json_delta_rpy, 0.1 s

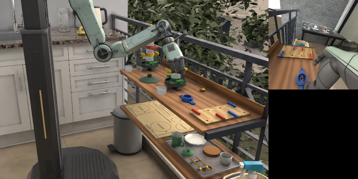R 587 -241 140, 31 -7 -95, -21 -98 0, 43, tips 19 13 149, 19 98 150, 8 53 90, -13 48 80. Base. Camera 78 -1511 570, 19 91 -36, 98 -20 1

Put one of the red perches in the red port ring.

{"arm": {"position": {"x": 1.2, "y": -18.2, "z": -6.2}, "rotation": {"roll": 0.2, "pitch": 2.8, "yaw": 2.3}, "grip": 0.38}}
